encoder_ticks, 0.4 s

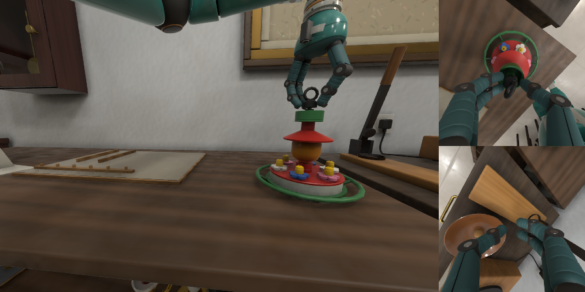R joints 131 66 -100 63 -56 68 134, 694 -243 159, 25 31 -92, 37 85 39, 15, tips 0 -17 145, 12 16 147, -12 16 147. L joints 130 47 -75 82 -74 99 -60, 536 49 186, -1 1 -100, -58 -81 0, 27, tips 0 23 145, 12 -21 146, -12 -21 146. Torso joints 365. Base. Head 31 10. Camera 172 48 144, 84 51 -17, 52 -85 0
3538,2799,906,2766,1411,2822,3576,15,0,-17,145,12,16,147,-12,16,147,3531,2577,1192,2980,1209,3179,1366,27,0,23,145,12,-21,146,-12,-21,146,365,0,0,2048,2404,2160

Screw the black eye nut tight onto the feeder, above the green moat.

3538,2799,906,2767,1411,2821,3576,15,0,-17,145,12,16,147,-12,16,147,3565,2581,1131,2966,1253,3142,1954,28,0,23,145,12,-22,146,-12,-22,146,366,0,0,2048,2403,2160
